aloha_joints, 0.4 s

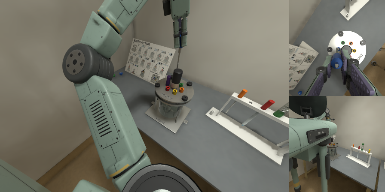R joints -58 114 51 79 65 112 34, 701 68 1211, 21 -21 -95, -94 -31 -14, 17. Torso joints 618. Base. Head 22 45. Camera 232 30 1351, 66 26 -70, 37 -93 0
[-1.019, 1.990, 0.889, 1.381, 1.139, 1.963, 0.593, 0.14, 0.618, 0.000, 0.000, 0.000, 0.378, 0.778]

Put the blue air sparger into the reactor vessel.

[-1.012, 1.985, 0.905, 1.379, 1.132, 1.979, 0.598, 0.00, 0.618, 0.000, 0.000, 0.000, 0.378, 0.778]
